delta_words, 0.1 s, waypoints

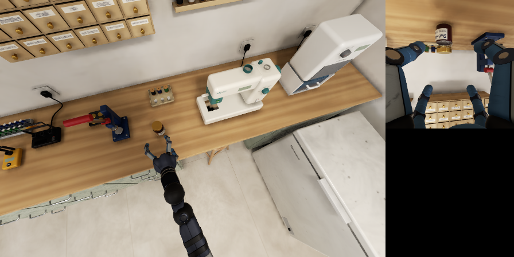R -157 663 158, -37 53 76, -80 -60 3, 112, tips 0 -64 146, 64 0 147, 0 64 146, -64 0 146. Base. Head -13 68. Camera 1738, 0 93 37, 100 0 0

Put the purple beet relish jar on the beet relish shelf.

R left 3 down 11 away 14 close 1t500500500i500500500m500499501r501500500 B500501500
